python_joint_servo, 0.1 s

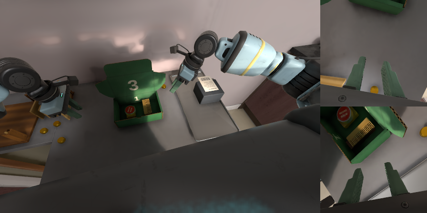R joints 94 49 -74 102 93 -73 -9, 506 -172 961, 6 43 -90, 86 -47 -17, 40. L joints 102 53 -85 108 87 -81 -36, 485 241 946, 5 -15 -99, -100 -2 -5, 29. Torso joints 452. Base. Head -14 56. Camera 155 -18 1355, 55 -14 -82, -25 -97 0
right.servo_j([1.642, 0.849, -1.295, 1.787, 1.625, -1.280, -0.155])
right.gripper.move(0.040)
left.servo_j([1.783, 0.933, -1.486, 1.877, 1.515, -1.411, -0.622])
left.gripper.move(0.029)
torso.move(0.452)
base.move(0.000, 0.000, 0.000)
head.move(-0.251, 0.970)

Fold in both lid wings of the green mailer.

right.servo_j([1.621, 0.849, -1.257, 1.709, 1.696, -1.267, -0.344])
left.servo_j([1.793, 0.865, -1.481, 1.783, 1.533, -1.438, -0.648])
left.gripper.move(0.033)
